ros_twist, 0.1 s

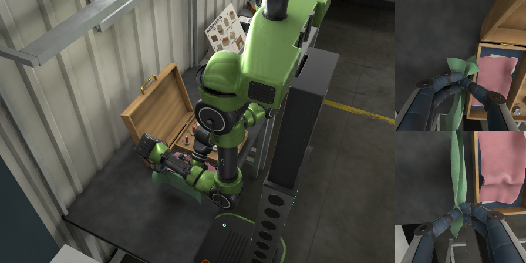R 215 124 143, 5 2 -100, -1 -100 -2, 0, tips 0 -7 144, 12 8 145, -12 7 144. L 380 124 143, 0 -1 -100, 0 -100 1, 0, tips 0 8 144, 12 -5 142, -12 -4 142. Base. Camera -175 890 1357, 31 -62 -73, -90 -44 0

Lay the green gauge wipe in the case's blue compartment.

right_twist: {linear: {x: 0.005, y: 0.005, z: -0.068}, angular: {x: 0.06, y: 0.01, z: 0.04}}
right_gripper: {position: 0.000}
right_thumb: {thumb_x: 0.000, thumb_y: 0.000, thumb_z: 0.000}
right_index: {index_x: 0.000, index_y: 0.000, index_z: 0.000}
right_middle: {middle_x: 0.000, middle_y: 0.000, middle_z: 0.000}
left_twist: {linear: {x: 0.000, y: 0.007, z: -0.070}, angular: {x: 0.00, y: 0.00, z: 0.00}}
left_gripper: {position: 0.000}
left_thumb: {thumb_x: 0.000, thumb_y: 0.000, thumb_z: 0.000}
left_index: {index_x: 0.000, index_y: 0.000, index_z: 0.000}
left_middle: {middle_x: 0.000, middle_y: 0.000, middle_z: 0.000}
cmd_vel: {linear: {x: 0.000, y: 0.000}, angular: {z: 0.00}}
